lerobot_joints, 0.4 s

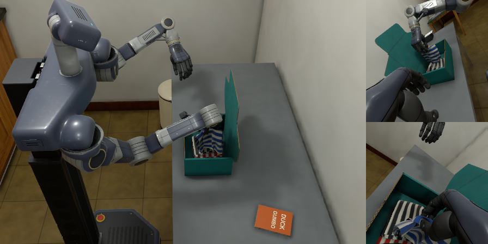R joints -52 50 39 72 6 -94 -60, 481 145 950, 1 6 -100, 16 99 6, 0, tips 15 39 123, 22 55 125, 5 55 124, -13 50 122, -28 51 109. L joints 88 63 -57 69 103 -107 -82, 373 467 1000, 8 -19 -98, -40 89 -21, 47, tips 15 -16 125, 21 -77 126, 4 -78 125, -13 -78 122, -28 -80 109. Torso joints 610. Base. Camera 351 -947 2044, 2 72 -69, 100 -3 0
{"right_j1.pos": -52.0, "right_j2.pos": 49.6, "right_j3.pos": 38.9, "right_j4.pos": 72.5, "right_j5.pos": 6.5, "right_j6.pos": -93.6, "right_j7.pos": -60.4, "right_grip.pos": 0, "right_thumb_x.pos": 14.8, "right_thumb_y.pos": 39.2, "right_thumb_z.pos": 123.2, "right_index_x.pos": 21.7, "right_index_y.pos": 54.7, "right_index_z.pos": 125.4, "right_middle_x.pos": 4.5, "right_middle_y.pos": 54.7, "right_middle_z.pos": 124.4, "right_ring_x.pos": -12.8, "right_ring_y.pos": 49.5, "right_ring_z.pos": 121.7, "right_little_x.pos": -28.0, "right_little_y.pos": 50.8, "right_little_z.pos": 109.3, "left_j1.pos": 87.7, "left_j2.pos": 62.8, "left_j3.pos": -57.5, "left_j4.pos": 69.2, "left_j5.pos": 102.8, "left_j6.pos": -106.9, "left_j7.pos": -82.5, "left_grip.pos": 48, "left_thumb_x.pos": 15.2, "left_thumb_y.pos": -16.0, "left_thumb_z.pos": 124.5, "left_index_x.pos": 21.2, "left_index_y.pos": -77.3, "left_index_z.pos": 125.8, "left_middle_x.pos": 3.7, "left_middle_y.pos": -77.8, "left_middle_z.pos": 124.9, "left_ring_x.pos": -12.6, "left_ring_y.pos": -77.9, "left_ring_z.pos": 121.7, "left_little_x.pos": -27.9, "left_little_y.pos": -80.1, "left_little_z.pos": 109.2, "t1.pos": 610.0, "forward.pos": 0.0, "left.pos": 0.0, "turn_left.pos": 0.0}

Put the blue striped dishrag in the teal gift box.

{"right_j1.pos": -53.5, "right_j2.pos": 50.8, "right_j3.pos": 37.1, "right_j4.pos": 66.1, "right_j5.pos": 4.1, "right_j6.pos": -87.3, "right_j7.pos": -57.0, "right_grip.pos": 0, "right_thumb_x.pos": 16.7, "right_thumb_y.pos": 51.7, "right_thumb_z.pos": 118.3, "right_index_x.pos": 20.5, "right_index_y.pos": 44.8, "right_index_z.pos": 121.3, "right_middle_x.pos": 4.6, "right_middle_y.pos": 51.4, "right_middle_z.pos": 122.9, "right_ring_x.pos": -12.7, "right_ring_y.pos": 49.7, "right_ring_z.pos": 121.3, "right_little_x.pos": -27.9, "right_little_y.pos": 50.8, "right_little_z.pos": 109.3, "left_j1.pos": 87.7, "left_j2.pos": 62.9, "left_j3.pos": -57.4, "left_j4.pos": 69.3, "left_j5.pos": 102.8, "left_j6.pos": -106.9, "left_j7.pos": -82.4, "left_grip.pos": 48, "left_thumb_x.pos": 14.6, "left_thumb_y.pos": -16.0, "left_thumb_z.pos": 124.1, "left_index_x.pos": 21.2, "left_index_y.pos": -77.2, "left_index_z.pos": 125.9, "left_middle_x.pos": 3.7, "left_middle_y.pos": -77.7, "left_middle_z.pos": 124.9, "left_ring_x.pos": -12.5, "left_ring_y.pos": -77.4, "left_ring_z.pos": 121.8, "left_little_x.pos": -27.9, "left_little_y.pos": -80.3, "left_little_z.pos": 109.2, "t1.pos": 610.1, "forward.pos": 0.0, "left.pos": 0.0, "turn_left.pos": 0.0}
